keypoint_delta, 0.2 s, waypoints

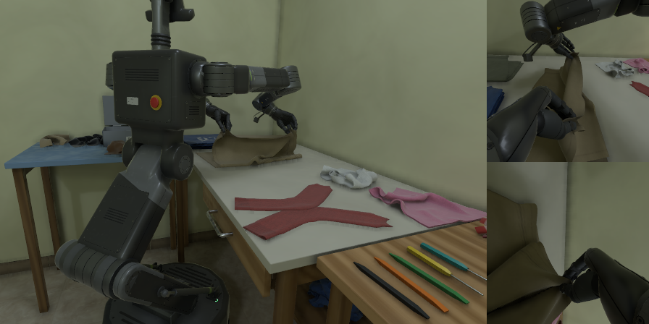R 241 212 1335, 36 61 -70, 83 14 54, 1, tips 15 36 125, 20 51 126, 5 52 125, -12 47 121, -27 49 109. L -74 194 1267, 29 76 -58, -86 -6 -51, 2, tips 15 -36 125, 22 -52 126, 5 -53 126, -13 -48 123, -28 -49 109. Base. Camera 1139, 1 26 96, 100 -4 0

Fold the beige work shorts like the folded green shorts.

R505485493504501503496500498t505535483i500481491m500490495r500500500l500500500 L505495490504500503497500498t504463482i497520490m500511495r500502499l500500500 B500500500
